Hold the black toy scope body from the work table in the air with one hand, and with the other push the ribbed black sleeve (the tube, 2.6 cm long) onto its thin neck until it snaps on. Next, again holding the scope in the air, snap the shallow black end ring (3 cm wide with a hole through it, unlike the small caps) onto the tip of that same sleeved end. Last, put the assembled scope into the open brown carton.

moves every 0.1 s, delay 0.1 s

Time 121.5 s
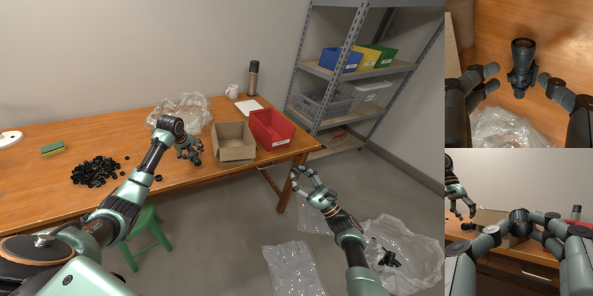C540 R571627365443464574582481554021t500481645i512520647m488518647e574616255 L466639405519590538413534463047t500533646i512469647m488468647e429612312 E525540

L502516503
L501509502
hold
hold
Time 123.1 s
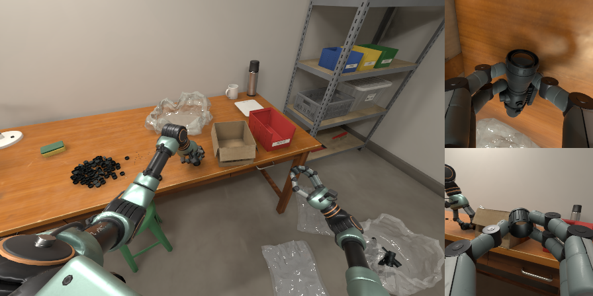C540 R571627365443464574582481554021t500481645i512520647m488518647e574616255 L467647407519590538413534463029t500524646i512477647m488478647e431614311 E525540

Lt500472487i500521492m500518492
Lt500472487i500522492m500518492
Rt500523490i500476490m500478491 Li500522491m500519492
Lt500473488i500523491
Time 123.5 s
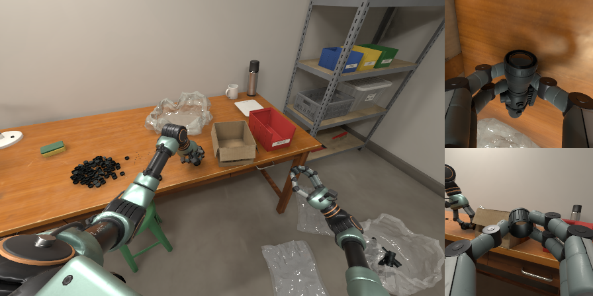C540 R571627365443464574582481554021t500481645i512520647m488518647e574616255 L467647407519590538413534463024t500521645i512478646m488481646e431614311 E525540

Li500524491m500520492
Lt500472487
Li500525490m500521491
Lt500471486m500522491
Li500526490
L501499499t500470485i500526489m500523491
Li500527488m500523490
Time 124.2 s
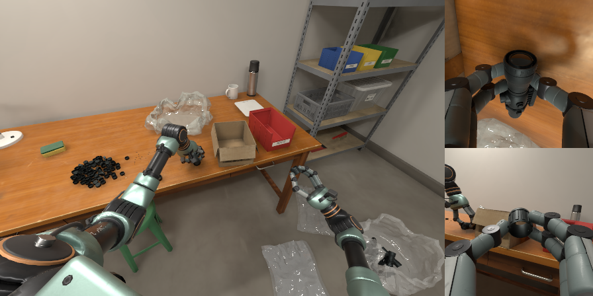C540 R571627365443464574582481554021t500481645i512520647m488518646e574616255 L467647407519590538413534463024t500521645i512479646m488481646e431614311 E525540

Lt500469484m500524490
Lt500468484i500528488
Lt500468483m500525489
Lt500467483i500529488
L500490498t500466482i500530487m500526489
L499475497t500466481i500530486m500526488
L501459496499499499500
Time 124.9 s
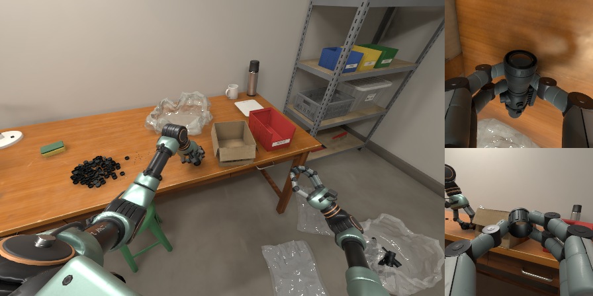C540 R571627365443464574582481554021t500481645i512520647m488518646e574616255 L467646407519590538413534463023t500520645i512479646m488481646e431613311 E525540

L505451495495497496500
L511451495491495492500
L516458497488493490500
L519465497487493489500
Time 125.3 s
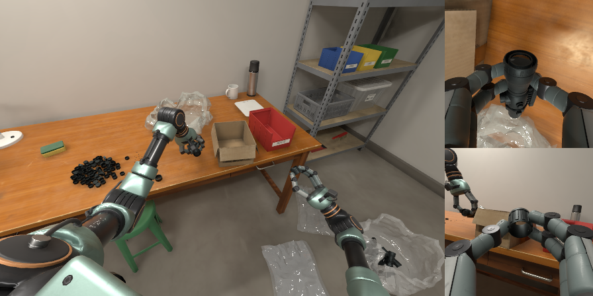C540 R571627365443464574582481554021t500481645i512520647m488518646e574616255 L470629405523591533417536458023t500520644i512479646m488481646e432608317 E525540

L521468497486492488500
L521469496486492488500
L522469496486492487500
L522471496486492488500
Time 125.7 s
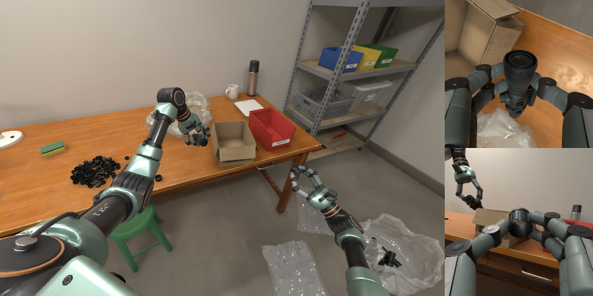C540 R571627365443464574582481554021t500481645i512520647m488518646e574616255 L479614404537592516430539440023t500520644i512479646m488481646e439597327 E525540

L522472496486492488500
L522473495487492488500
L523474494487492488500
L524475494487492488500
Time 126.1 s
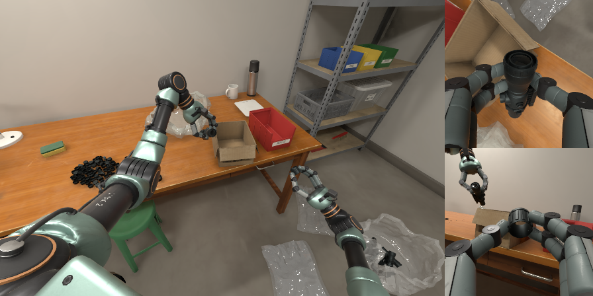C540 R571627365443464574582481554021t500481645i512520647m488518646e574616255 L487604402549587505443537427023t500520644i512479646m488481646e443591331 E525540

L524476494487492488500
L524477494486492488500
L524479494486492488500
L525480493486491488500
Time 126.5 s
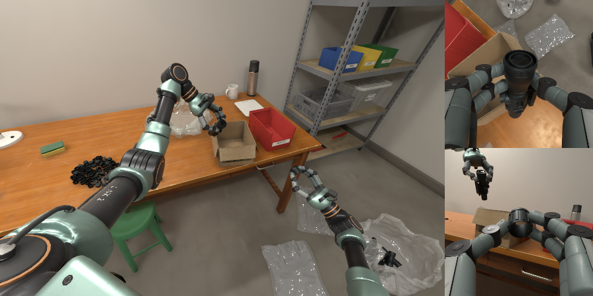C540 R571627365443464574582481554021t500481645i512520647m488518646e574616255 L497595400563578495457529414023t500520644i512479646m488481646e446585333 E525540

L525481492487491488500
L525481492487492488500
L525483493487492488500
L525485492486492488500
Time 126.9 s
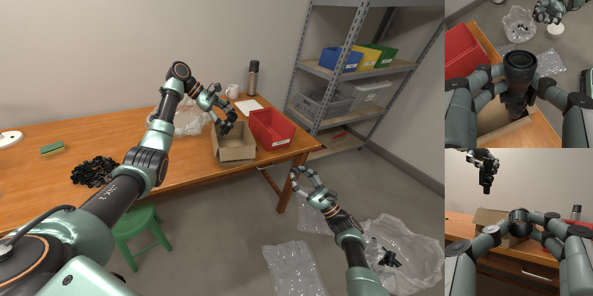C540 R571627365443464574582481554021t500481645i512520647m488518646e574616255 L508587397575565490472517405023t500520644i512479646m488481646e449584333 E525540

L525486492486492488500
L525487492487492488500
L525488491487491488500
L526489491486491487500
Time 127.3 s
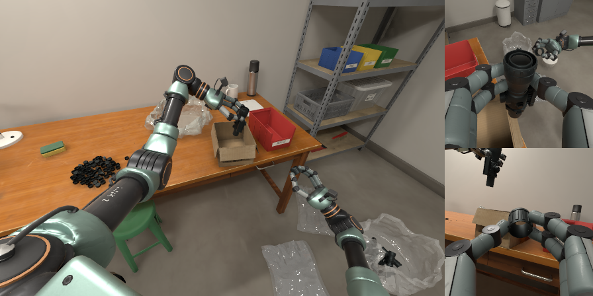C540 R570627365443464574582481554021t500481645i512520647m488518646e574616255 L518581395586549488485501401023t500520644i512479646m488481646e451587332 E525540

L526490491486492487500
L525491491487492488500
L525492491487492488500
L525494491486491488500
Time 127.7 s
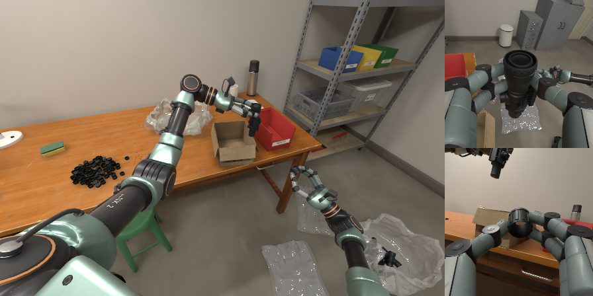C540 R570627365443464574582481554021t500481645i512520647m488518646e574616255 L529577391594532490496483402023t500520644i512479646m488481646e453594329 E525540

L525496491486491488500
L525497491487491488500
L525497491487492488500
R504488497500498503500 L524499491487492488500
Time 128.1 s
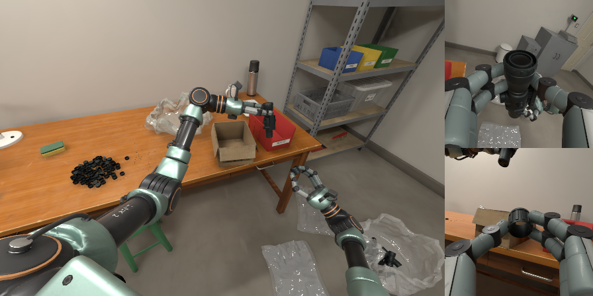C540 R570627365443464574582481554021t500481645i512520647m488518646e574616255 L540575388599514498503464407023t500520644i512479646m488481646e457602323 E525540

R511469495499493509500 L524500490486491487500t500467483i500531486m500527488
R516454493499490514500 L523501490487491488500
R517449492500489516500 L523502490487491488500
R509449497500490514500t500526488i500476489m500478490 L522503492488492489500
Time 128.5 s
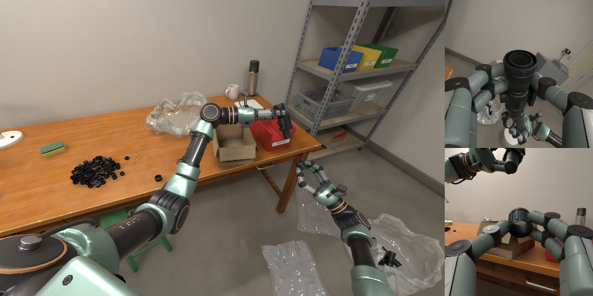C540 R574617364441459569579490561021t500481645i512520647m488518646e576616254 L549574385600498509507446416023t500520644i512479646m488481646e462610314 E525540

R497452508500493509500t500524489i500477490m500479491 L518504493489493490500
R491462512500496506500 L512503495492495492500
R493480506 L505501497
R497494501
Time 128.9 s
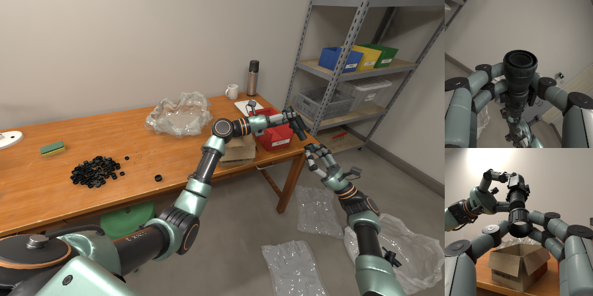C540 R575597366441450563572502569021t500480645i512519646m488518646e576613258 L557576383597486521506432427023t500520644i512479646m488481646e469616305 E525540

hold
hold
R498497500501499499500
R497495501
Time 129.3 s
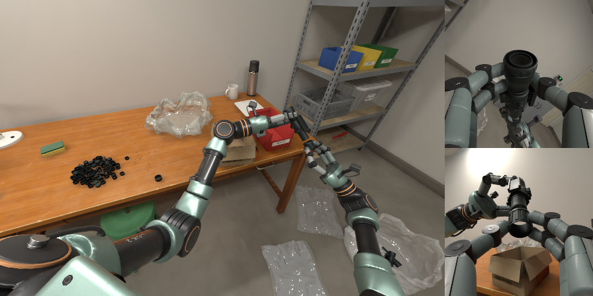C540 R574597366441449563572502569021t500480645i512519646m488518646e575613258 L557576383597486521506432427023t500520644i512479646m488481646e469616305 E525540

R497494502501499499500 L499499499
R497496501
R497496501
R498496500
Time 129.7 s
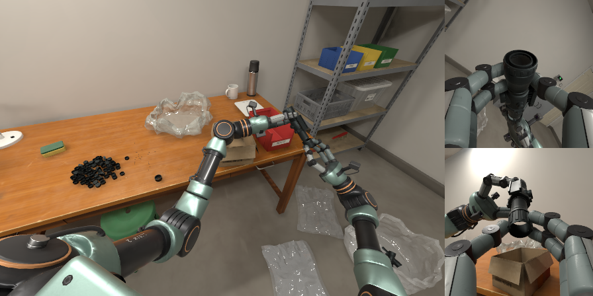C540 R573595367440449562571501570021t500480645i512519646m488518646e576612259 L557576383597486520506432427023t500520644i512479646m488481646e469616305 E525540

R498496501
R497496501
R497496501
R497496501
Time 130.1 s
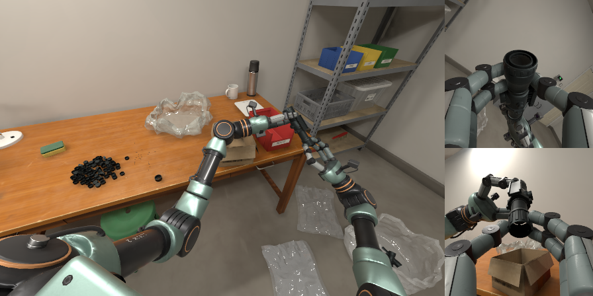C540 R573594368440449562571501570021t500480645i512519646m488518646e575611260 L557576383597486520506432427023t500520644i512479646m488481646e469616305 E525540

R497496501
R496495501
hold
hold
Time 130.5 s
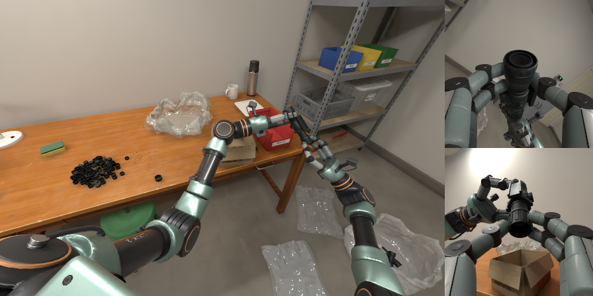C540 R572593369440449562571501570021t500480645i512519646m488518646e575611260 L557576383597486521506432427023t500520644i512479646m488481646e469616305 E525540

hold
Li500532485
hold
R498497500
R496494502
R494491504
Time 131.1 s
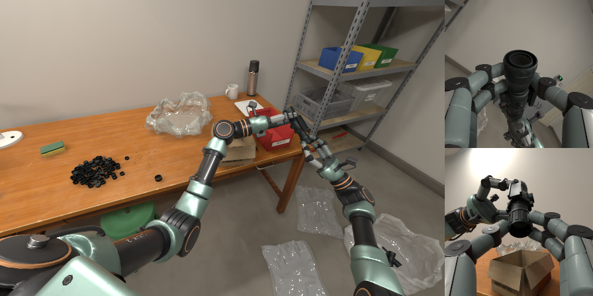C540 R571592370440449562571501570021t500480645i512519646m488518646e574611261 L557576383597486520506432427023t500520644i512479646m488481646e469616305 E525540

R494492505
R494492505
R494492504
R494491504
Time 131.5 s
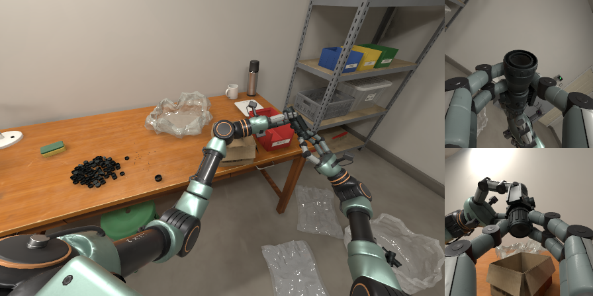C540 R569590372440449562571501570021t500480645i512519646m488518646e574610262 L557576383597486521506432427023t500520644i512479646m488481646e469616305 E525540

R495493503
R495492503t500528487i500475489m500477490
R494492503t500531483i500473487m500475488
R494491504t500534481i500470486m500472487
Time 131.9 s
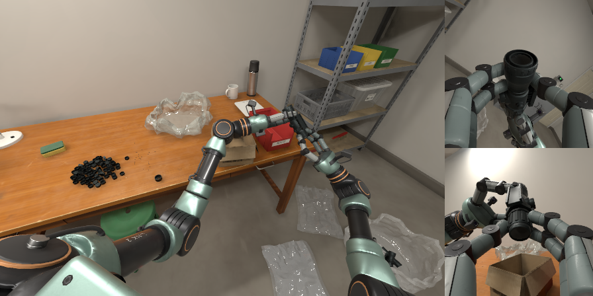C540 R568588373440450562571501570021t500480645i512519646m488517646e573609263 L557575383597486521506433426023t500520644i512479646m488481646e469616305 E525540

R493490504
R493489505
R492488505m500473487
R492488505t500534480i500471487 Lt500466481i500529487
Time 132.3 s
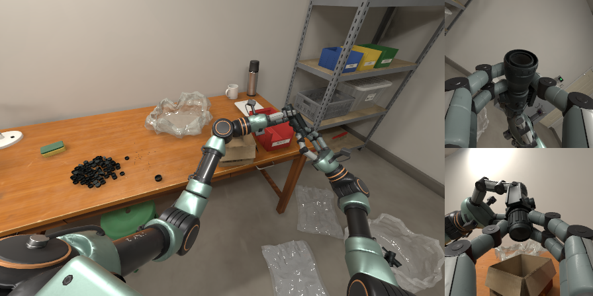C540 R567588374440450562571501570020t500481645i512519646m488517646e573609264 L556574384597485521506433426023t500520644i512479646m488481646e468616306 E525540

hold
hold
hold
R496493500
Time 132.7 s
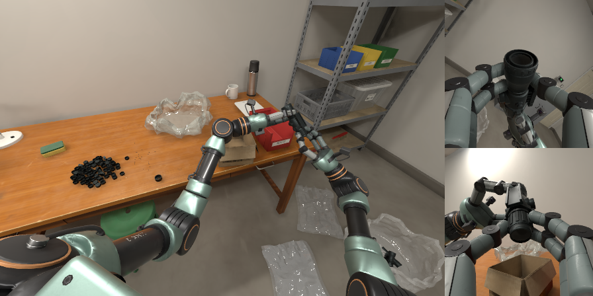C540 R567587374440450562572501570020t500481644i512519646m488517646e572608264 L556574384596485522506433426023t500520644i512479646m488481646e468616306 E525540

R499496497
R501499496
R501500496
R502502495
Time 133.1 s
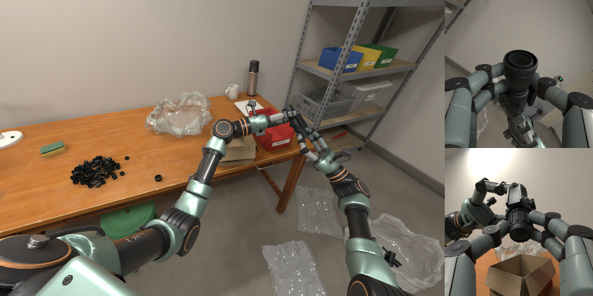C540 R568588373440449562571501570020t500481644i512519646m488517646e573609263 L557575383597486521506432427023t500520644i512479646m488481646e469616305 E525540

R502502495
R503503495
R503503495t500530485i500475490m500477490
Rt500528486i500476490m500478491
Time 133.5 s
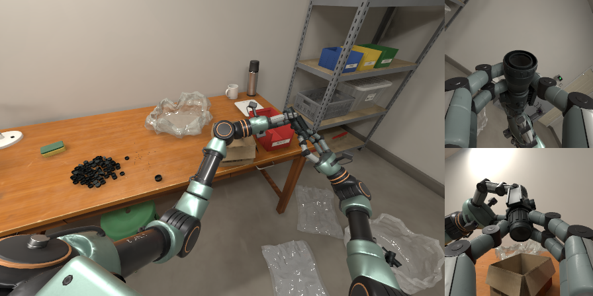C540 R569589372440449562571501570020t500481644i512520646m488517646e573610262 L558576383597486520506432427023t500520644i512479646m488481646e469616305 E525540

Rt500531483i500473488m500476489
Rt500535480i500471487m500473487
hold
Rt500527487i500477491m500479491
R499499498t500510497i500492498m500493498
R498498499t500499500i500501500m500501500
R498497499t500498500i500502500m500502500
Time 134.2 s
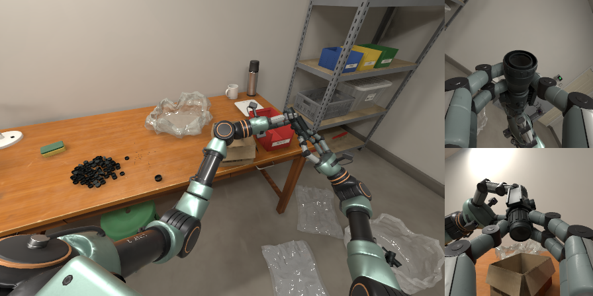C540 R569589372440449562571501570021t500480645i512520646m488517646e573610262 L558576383597486520506432427023t500520644i512479646m488481646e469616305 E525540

R500499498t500497500i500503500m500503500
R506506493t500497500i500504500m500504500
R512515486t500487500i500512500m500515500
R519523479t500489500i500510500m500513500
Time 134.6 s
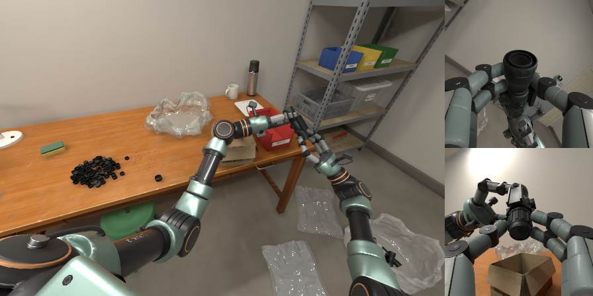C540 R569590371440449562571501570028t500477645i512523647m488521646e574610262 L557576383597486520506432427023t500520644i512479646m488481646e469616305 E525540

R521525478 L500499498502500501500
R514517484m500503500 L500499498515498504500
Rm500501500 L500499499530495507500
L499499499543494509500
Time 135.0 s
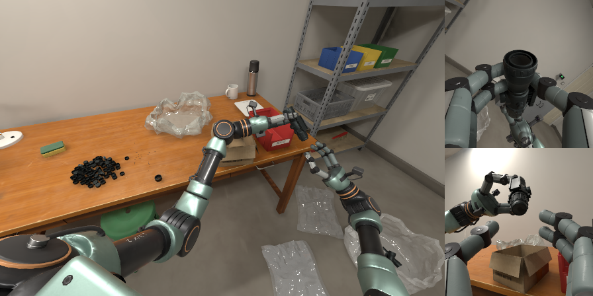C540 R577599364440449562571501570050t500466645i512533647m488533647e577613257 L557576383597487520508438422023t500520644i512479646m488481646e469616305 E525540

L499499499551493511500
L499499499554492512500
L500498499557492513500
L500499499557492513500
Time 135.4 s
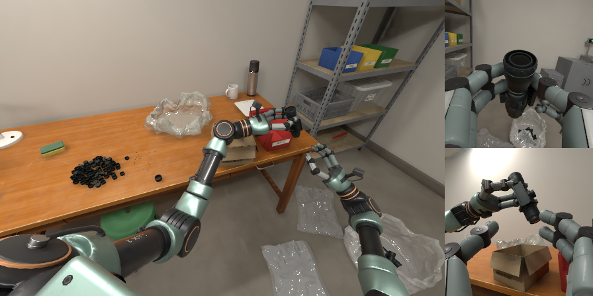C540 R577599364440449562571501570050t500466645i512533647m488533647e578613257 L557576383597486521521501402023t500520644i512479646m488481646e469616305 E525540

L500498499556492513500
L499499499555492512500
L499498499556493513500
L499499499557493513500
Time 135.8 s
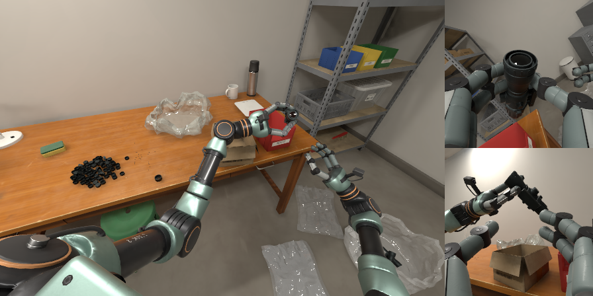C540 R577599364440449562571501570050t500466645i512533647m488533647e578613257 L557576383597486521524573436023t500520644i512479646m488481646e469616305 E525540

L500499499557492513500
L500499499557492512500
L500499498557492513500
L499499499556492513500
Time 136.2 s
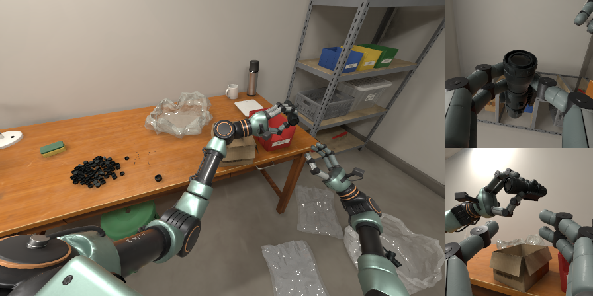C540 R577599364440449562571501570050t500466645i512533647m488533647e578613257 L558576383597486521512599512023t500520644i512479646m488481646e469616305 E525540

L500499499552492511500
L502499500535493501500
R499498500500501501500 L505499501514495490500
R496494504503505504500 L507500502503497484500
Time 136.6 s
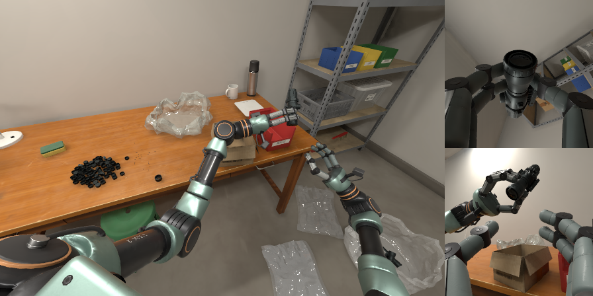C540 R577599364440449562571501570050t500466645i512533647m488533647e578613257 L558576383596483521497570571023t500520644i512479646m488481646e469616304 E525540

R491489508507511508500 L507499503501497482500
R488486510509514510500 L506500503501497482500
R486483513509514510500 L506500503501497482500
R485477519507512508500 L507499503501497483500
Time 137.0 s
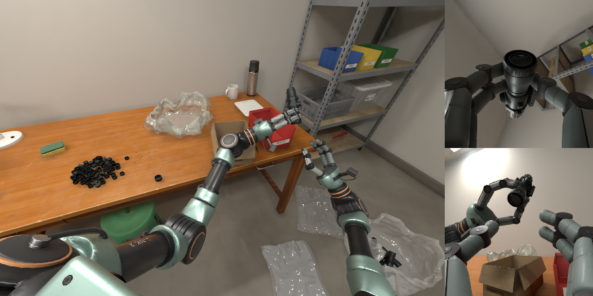C540 R574596367452440564579502561050t500466645i512533647m488533647e571615257 L561576385589461524510567574023t500520644i512479646m488481646e473617301 E525540

R483471524505508506500 L507499502501497484500
R487474521503504503500 L504498501500497490500
R491483513 L501499500500498496500
R496491505
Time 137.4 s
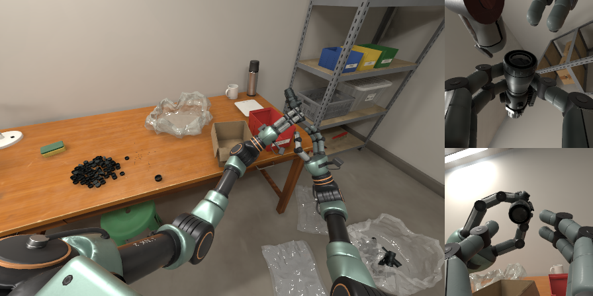C540 R569586376466431564586505552050t500466645i512533647m488533647e565611264 L563576386578443527520564574023t500520644i512479646m488481646e478615301 E525540

hold
hold
hold
hold
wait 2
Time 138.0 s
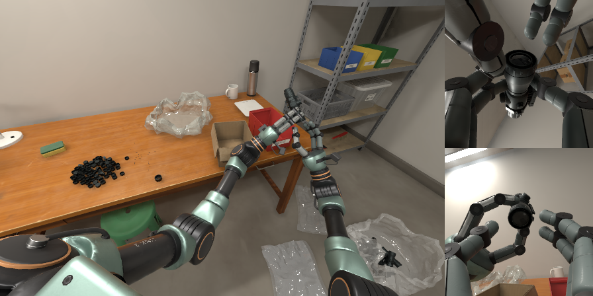C540 R568584377466431564586505551050t500466645i512533647m488533647e564609265 L563575386577443528520563575023t500520644i512479646m488481646e478615301 E525540

L499498498
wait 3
R497494502501502497500
R495489505503505494500
R494487507504507492500
R495490506504508492500
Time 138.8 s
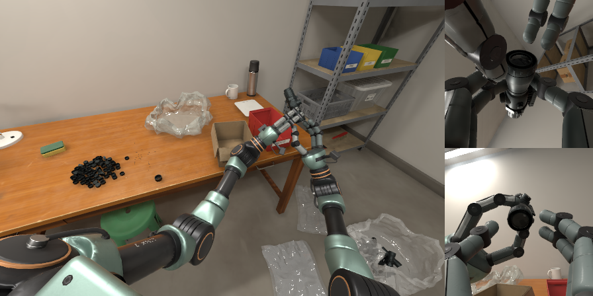C540 R567583379465431564587501549050t500466645i512533647m488533647e564608266 L563575386577443528520563575023t500520644i512479646m488481646e478615300 E525540

R496493505503506494500
R497494503502504496500
hold
hold
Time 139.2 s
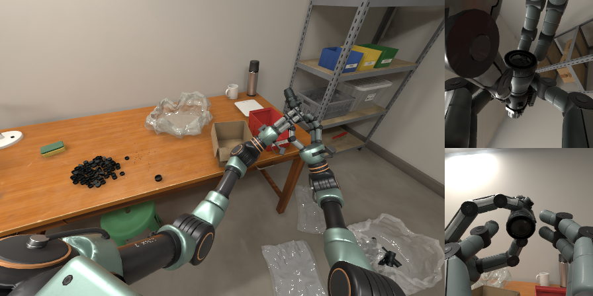C540 R566580381465431564591491541050t500466645i512533647m488533647e564606268 L563575386577443528520563575023t500520644i512479646m488481646e478615300 E525540

hold
Rt500504500i500496500m500496500
Ri500495500m500495500
Rt500505500i500495500m500495500
Rt500505500i500495500m500495500
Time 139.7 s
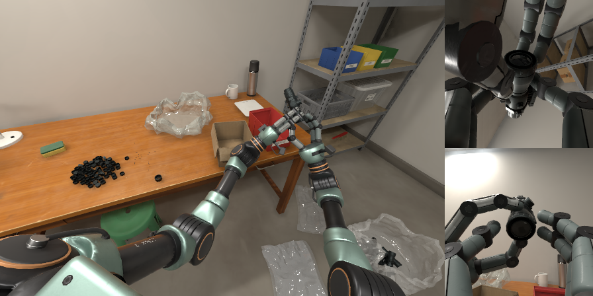C540 R566579382465432564591491540044t500469645i512530647m488530647e564606268 L563575386577443528520563575023t500520644i512479646m488481646e478615300 E525540

Rt500505500i500495500m500495500
Rt500505500i500495500m500495500
Rt500504500i500495500m500495500
Rt500504500i500495500m500495500
